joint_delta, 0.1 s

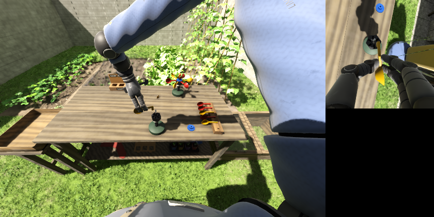R joints 125 0 -117 105 -72 36 -1, 608 87 1064, -12 -27 -96, -98 -10 16, 0, tips 0 -12 176, 15 11 178, -15 11 178. Torso joints 690. Base. Camera 139 -5 1509, 72 -3 -70, -5 -100 0

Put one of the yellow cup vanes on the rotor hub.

R481487477498534475516499t500513494i500491497m500489496 B500500500
